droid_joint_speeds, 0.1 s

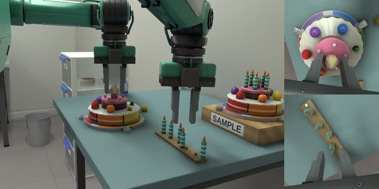R joints 111 63 -121 112 -86 75 -27, 527 -358 77, 0 0 -100, 96 -29 0, 27. L joints 88 2 -91 102 88 -89 0, 429 -127 97, 0 0 -100, 99 -17 0, 32. Torso joints 562. Camera 248 -854 260, 33 91 -23, 94 -34 3

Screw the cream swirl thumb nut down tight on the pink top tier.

[-0.01, 0.00, -0.01, 0.00, -0.01, -0.01, 0.00, 0.76, 0.01, -0.01, -0.02, 0.00, 0.00, 0.01, 2.09, 0.71, 0.007]
